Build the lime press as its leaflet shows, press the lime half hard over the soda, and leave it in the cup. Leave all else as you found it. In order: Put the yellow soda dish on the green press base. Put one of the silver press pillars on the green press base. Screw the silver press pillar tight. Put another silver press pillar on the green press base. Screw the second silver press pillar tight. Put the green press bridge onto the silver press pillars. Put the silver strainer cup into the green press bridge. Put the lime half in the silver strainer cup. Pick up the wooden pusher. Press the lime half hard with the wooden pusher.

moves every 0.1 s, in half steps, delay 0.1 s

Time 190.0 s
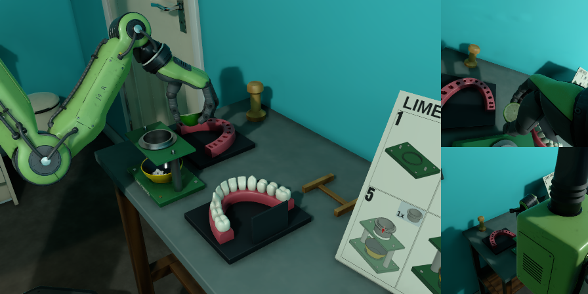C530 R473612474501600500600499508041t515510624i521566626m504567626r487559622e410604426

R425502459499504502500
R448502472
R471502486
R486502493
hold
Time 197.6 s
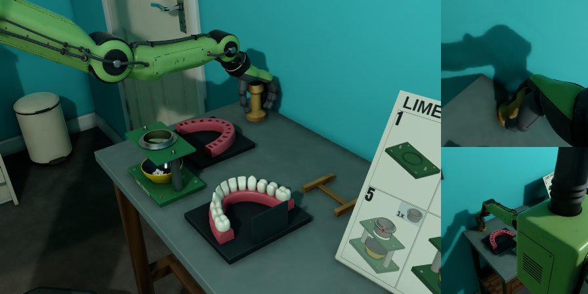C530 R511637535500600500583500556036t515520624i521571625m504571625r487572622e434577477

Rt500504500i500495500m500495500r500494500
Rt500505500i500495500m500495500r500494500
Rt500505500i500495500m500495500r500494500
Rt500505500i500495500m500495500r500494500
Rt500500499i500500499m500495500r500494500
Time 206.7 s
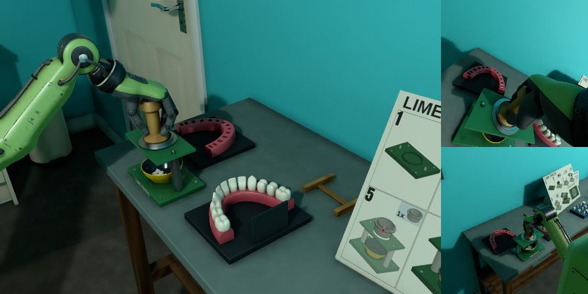C530 R455613466507600502594493534020t515528624i522563626m504562624r487557622e378605422

R500534498
R500538498496500507500
R500540498
R500544500496500509500
R498546498
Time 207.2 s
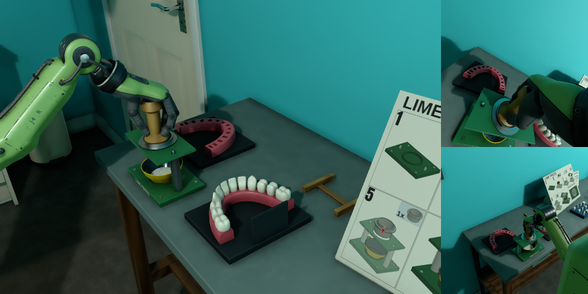C530 R456614466506600501594494535020t515528624i522563626m504562623r487557622e378605422

R498550498498502510500
R498554498498502510500
R499556496
R499556496496500509500
hold
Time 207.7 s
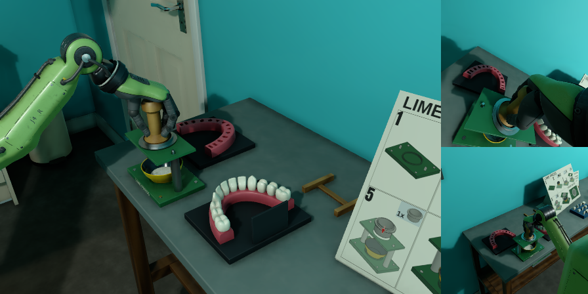C530 R456614466505600501594495534020t515528624i522563626m504562623r487557622e379605423

hold
hold
hold
hold
hold
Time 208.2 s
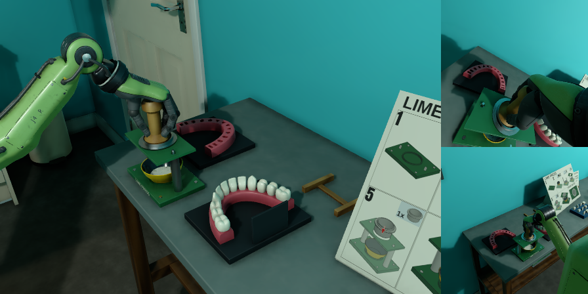C530 R456614466505600501594495534020t515527624i522563626m504562623r487557622e379605423

hold
hold
hold
hold
hold
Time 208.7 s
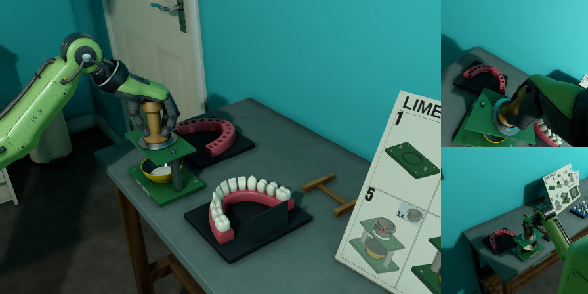C530 R456614466505600501594495534020t515527624i522563626m504562623r487557622e379605423

hold
hold
hold
hold
hold
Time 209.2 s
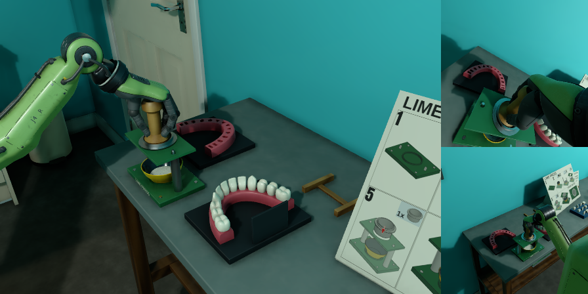C530 R456614466505600501594495534020t515527624i522563626m504562623r487557622e379605423

hold
hold
hold
hold
hold
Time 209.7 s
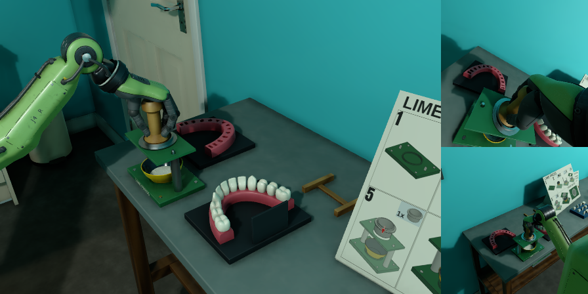C530 R456614466505600501594495534020t515527624i522563626m504562623r487557622e379605423

hold
hold
hold
hold
hold
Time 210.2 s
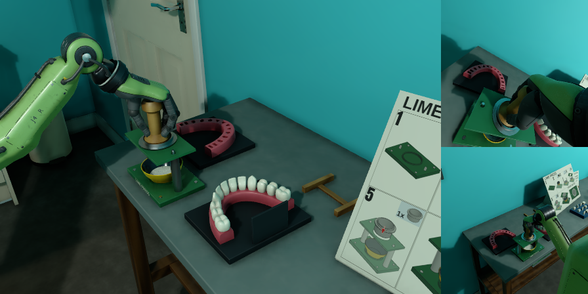C530 R456614466505600501594495534020t515527624i522563626m504562623r487557622e379605423

hold
hold
hold
hold
hold
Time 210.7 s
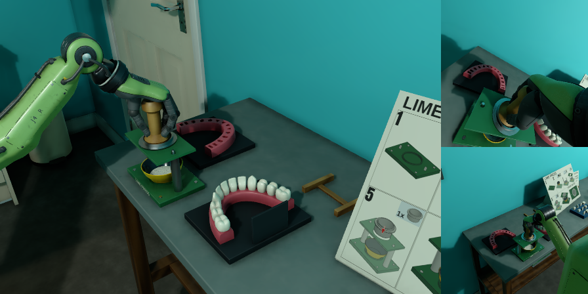C530 R456614466505600501594495534020t515527624i522563626m504562623r487557622e379605423

hold
hold
hold
hold
hold
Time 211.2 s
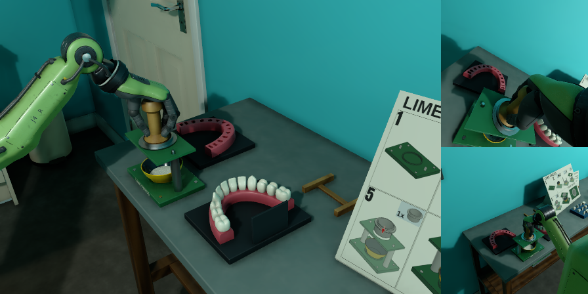C530 R456614466505600501594495534020t515527624i522563626m504562623r487557622e379605423

hold
hold
hold
hold
hold
